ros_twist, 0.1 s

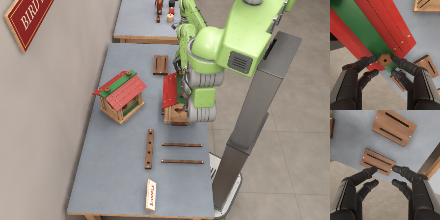R 476 -426 200, 0 0 -100, 84 -55 0, 32, tips 18 -24 146, 18 24 146, -18 24 147, -18 -24 146. L 330 -151 229, -1 1 -100, 99 -15 -1, 33, tips 18 24 147, 18 -25 147, -18 -23 146, -18 23 146. Base. Camera -148 843 1254, 32 -54 -78, -85 -52 1

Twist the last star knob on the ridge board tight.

right_twist: {linear: {x: 0.000, y: 0.000, z: 0.000}, angular: {x: 0.00, y: 0.00, z: 0.00}}
right_gripper: {position: 0.032}
right_thumb: {thumb_x: 0.000, thumb_y: 0.000, thumb_z: 0.000}
right_index: {index_x: 0.000, index_y: 0.000, index_z: 0.000}
right_middle: {middle_x: 0.000, middle_y: 0.000, middle_z: 0.000}
right_ring: {ring_x: 0.000, ring_y: 0.000, ring_z: 0.000}
left_twist: {linear: {x: 0.032, y: 0.011, z: -0.004}, angular: {x: -0.05, y: -0.06, z: 2.22}}
left_gripper: {position: 0.032}
left_thumb: {thumb_x: 0.000, thumb_y: 0.000, thumb_z: 0.000}
left_index: {index_x: 0.000, index_y: 0.000, index_z: 0.000}
left_middle: {middle_x: 0.000, middle_y: 0.000, middle_z: 0.000}
left_ring: {ring_x: 0.000, ring_y: 0.000, ring_z: 0.000}
cmd_vel: {linear: {x: 0.000, y: 0.000}, angular: {z: 0.00}}
